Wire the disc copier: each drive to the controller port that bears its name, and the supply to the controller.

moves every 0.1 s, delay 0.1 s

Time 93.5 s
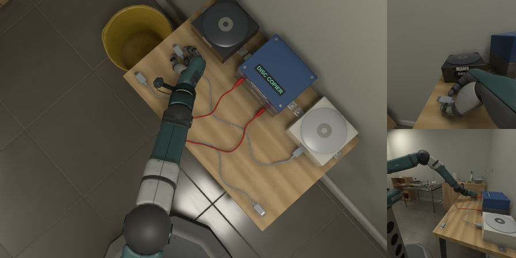C585 R495841336459564565585500553011t516528625i515566626m507543574e480748223

Ri500494500
Rt499504500
Rt500504499i501496499
Rt501513495i502488495m500500497
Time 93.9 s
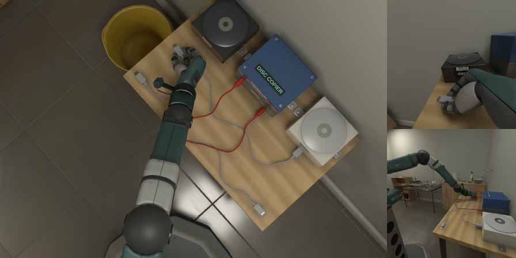C585 R495841336459564565585500553006t516532625i515561626m507543574e480748224

Rt502521491i504480491
Rt502522491i504479491m500500497
R500500500t501519493i503482493m500500497
R500494500t500512497i501489496m500500497
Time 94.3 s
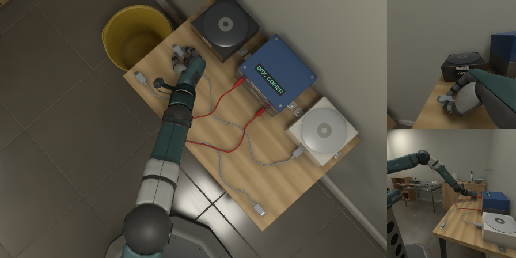C585 R495841336459565564585500553003t517533624i518560625m507543571e480748224

R500487499t500509498i500491497m500500497
R502480496i500491497m500500497
R507476491500501500500m500500497
R515477480500503500500m500500497
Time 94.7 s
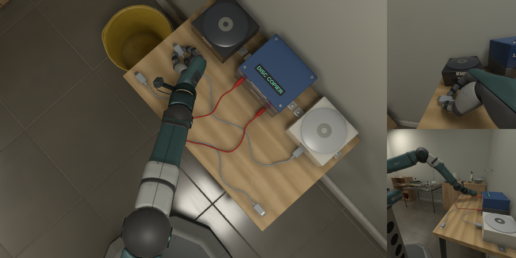C585 R496835335459565565585500553004t516532624i516561625m507543567e480744222

R522479469500504500500
R526482463500505500500m500501498
R527485462500506500500t502513496i502489496m500501498
R528487462500506500500t502515495i502487495
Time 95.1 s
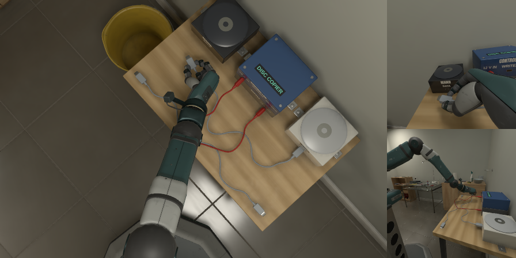C585 R505827322464564567588500547005t516532624i516561625m507544564e483732215

R529488461500506500500t502517494i503484494m500501499
R528488460500507500500t502519493i503482493
R528488461499507500500t502521492i504480492
R528488461499507500500t502522492i504479492
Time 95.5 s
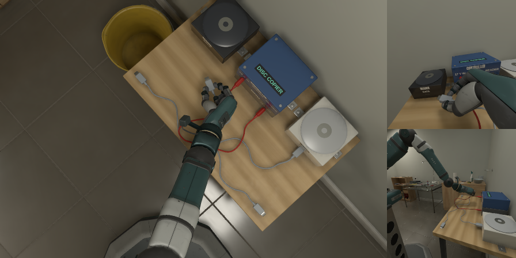C585 R517821306470564571592500539004t516533624i516560625m507545563e486722206

R529488461500507500500
R528488461500508500500t502519493i501481492
R528488462500507500500t503521492i500478491
R523490469499506500500t503519493i500481492
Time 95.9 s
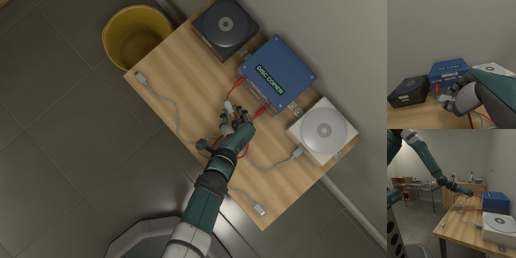C585 R529816289478564574596500528004t516534624i517560625m507545563e489714196

R517493477499505500500t503517494i503483494
R509497488t500516495i503484495
Rt499510497i501490497m500500499
hold
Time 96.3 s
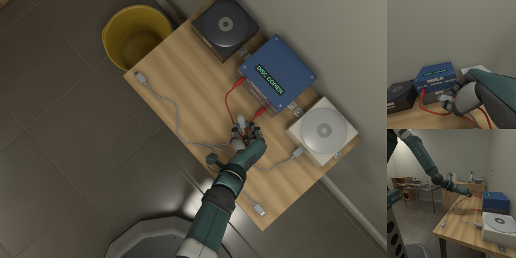C585 R535814281482565574597500523004t517533624i516561625m507545563e491710190

hold
Ri502490497
hold
B501500499
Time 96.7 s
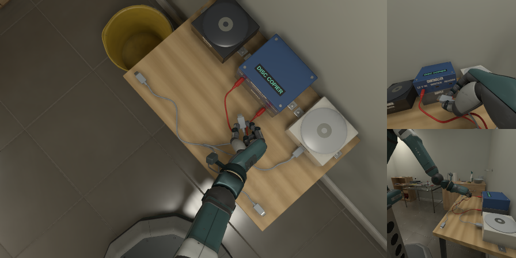C585 R535814281482565574597500523005t516533624i516561625m507545562e491710190

B505500496
B512500490
B519500484
B525500480
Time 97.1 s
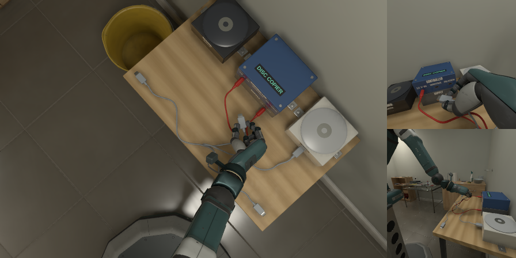C585 R535814281484565574598500521005t516533624i516561625m507545562e489710191

R500499500 B530499475
B536499470
R500500500 B541499466
R500500500 B546499462
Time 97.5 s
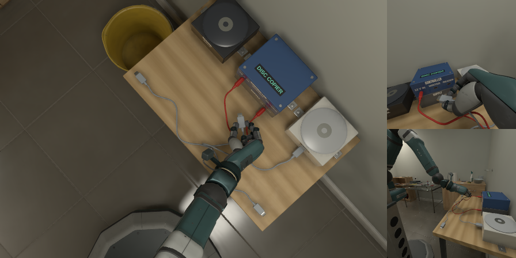C585 R534814282490565576599500513005t516533624i516561625m507545562e482710195

B551498456
B556498452
B560497449
R500500500 B563497446
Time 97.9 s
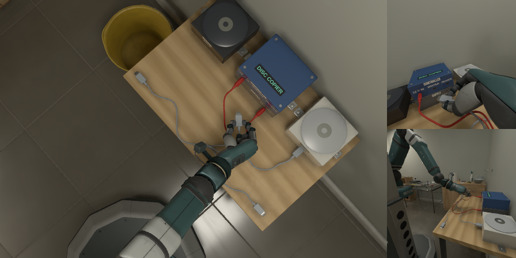C585 R532813283500565576600500500005t516533624i516561625m507545562e470710203

B566496443
Rt502510497i501490497 B569496442
B572496440
B574496440
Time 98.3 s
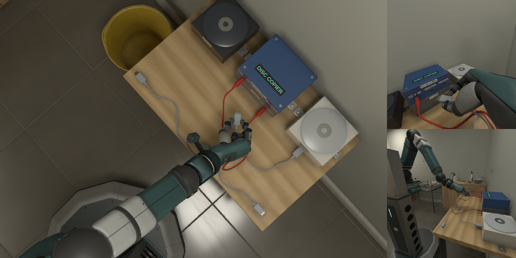C585 R531813284513565575598500482005t516533624i516561625m507545562e456710216

B575496437
B575495436
B574495436
R501501499 B575495437
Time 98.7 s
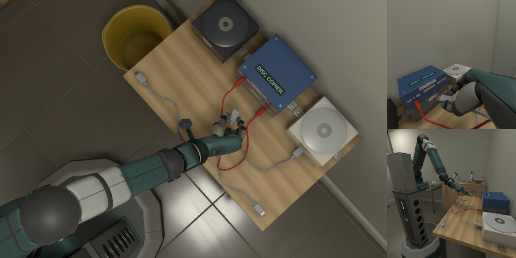C585 R529813286527565571593500464005t517533624i515561625m507545562e442710234

B574495440
B572496440
B570496442
B568496443
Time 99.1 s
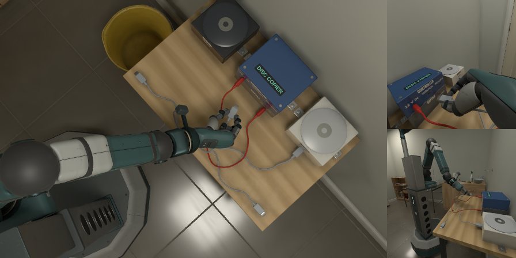C585 R527814288540565565585500448005t517533624i515561625m507545562e433710253

B565496445
B561496449
B557497453
B553497457
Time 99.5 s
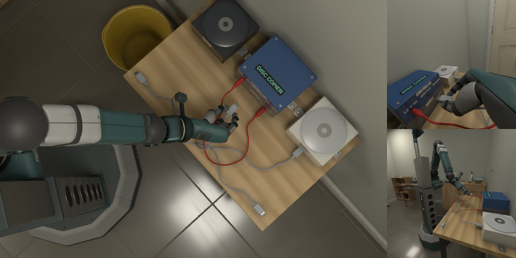C585 R527814290550565557575500434005t517533624i515561625m507545562e427710271

B549497460
R500500500t500510497 B543498465
B538498471
B532499476
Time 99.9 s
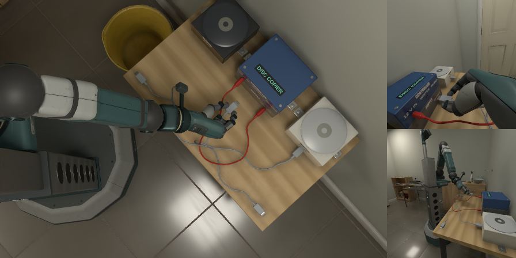C585 R526814292557565551567500426005t517533624i515561625m507545562e425710286

B527499481
R500500501 B521499486
B514499490
B508499495
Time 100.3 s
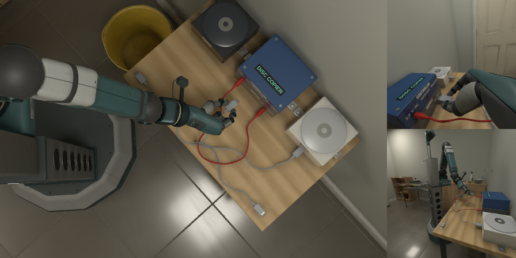C585 R526814293560565547562500422005t517533624i515561625m507545562e425710294

hold
hold
hold
hold
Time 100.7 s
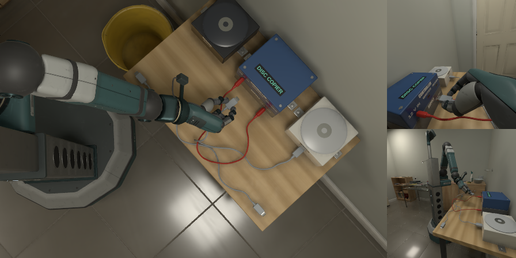C585 R526814294560565547562500422005t517533624i515561625m507545562e425710296

hold
hold
hold
hold
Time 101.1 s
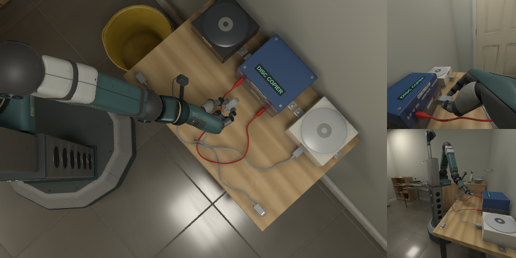C585 R526814294560565547562500421005t517533624i515561625m507545562e425710296

R508502496498500498500 B500500500
R515506494497499497500
R519514499497498497500
R518519507
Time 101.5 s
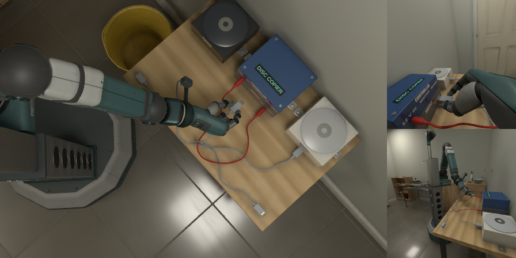C585 R530815292561565546562496422005t517533624i515561625m507545562e428712295

R515515511500498499500t500511496i502489496m500500501
R512508510500498500500t500510497i502490497
R509502508
R507500506500499500500t500510497
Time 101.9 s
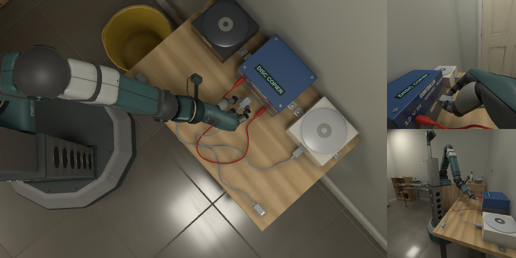C585 R536821296560564547565495424005t516533624i516561625m507545563e434718296

hold
R501499501
hold
hold
R502500501502501501500
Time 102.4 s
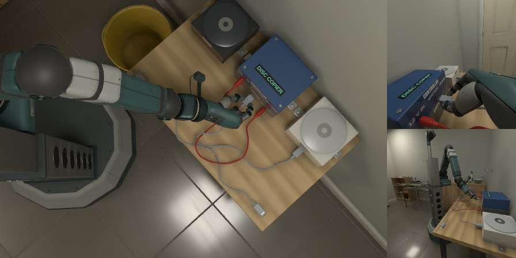C585 R538821298560564548566495425005t516533624i516561625m507545563e435719297

R503500502504502503500
R503500503503501503500
R502500502
R502500502
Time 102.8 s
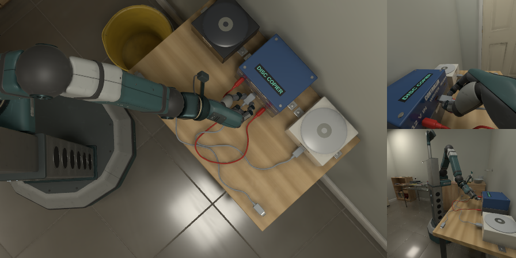C585 R539821299559564550565500424005t516533624i516561625m507545563e435719297

R503500502
R503500502
R502500502500500500500
R502500502501500500500
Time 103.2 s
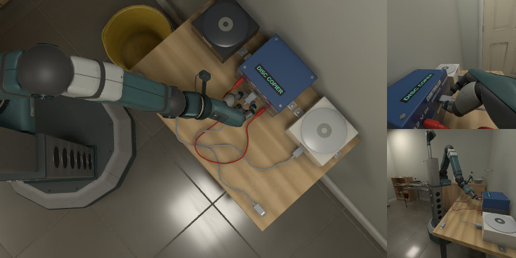C585 R540821299558564550565500424005t515533624i516561625m507545563e435720298

R503501502502501500500t502512497i501487496
R503501503503501500500t503515496i502485495
R503501503503501500500t504517495i503483494
Rt504519494i503481493
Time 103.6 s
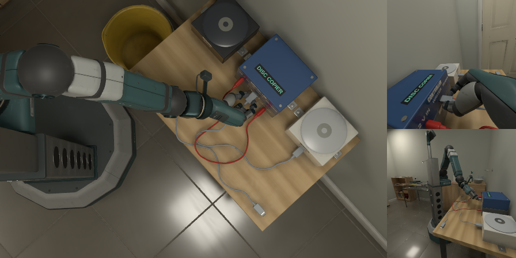C585 R540821300559563551564503423004t514534624i515561625m507545563e436720298

Rt505521492i504478491
Rt505522492i504477491
hold
Rt505521492
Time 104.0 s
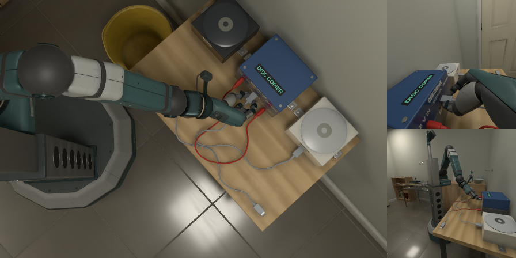C585 R541821300559562551563503423004t515534624i516561625m507545563e436720298

R502501502501500499500t506527488i505472487
R503501503502501499500t506528488i505471487
R504502504503501500500i506471486
R504502504503501500500
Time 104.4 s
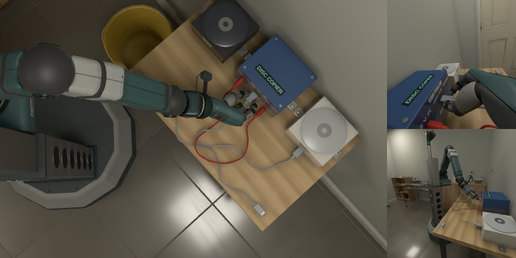C585 R541821300560561552563504422003t515535624i516561625m507545563e436720298

R505502505503501500500
R505501505504501500500
R505501505503501499500
hold
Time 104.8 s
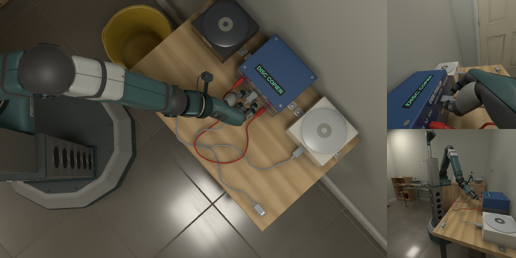C585 R541821301561559553561508421003t514535624i515561625m507545563e436721298

Rt508528488
hold
hold
R505499504
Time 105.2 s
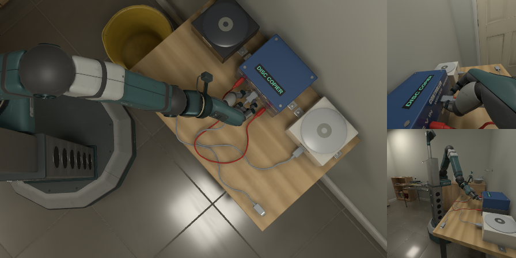C585 R541821301562558553561508421003t514535624i515561625m507545563e436721298

R504498505499499500500
R503500505
R502502506
R502504506
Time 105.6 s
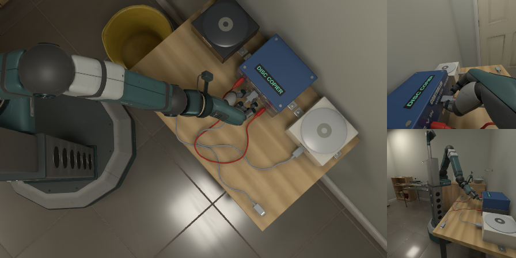C585 R541820301561559553561507421003t514535624i515561625m507545563e436720298

R503505505
R505504504
R506502503
R507500502t507529487i505473488
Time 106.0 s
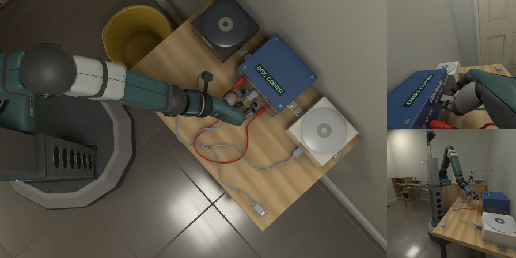C585 R541821301561558553561507421004t515534624i516560625m507545563e437721298

R507498503
R505497504
R503498505
R504499505t508529487i505472487
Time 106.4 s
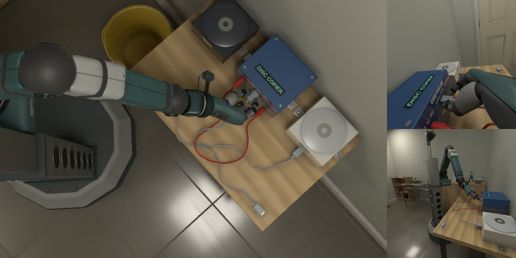C585 R542821301561559553561508421003t515535624i516561625m507545563e437721298

R504501504
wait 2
R504501505501500500500
R505501505503501500500
Rt509528487
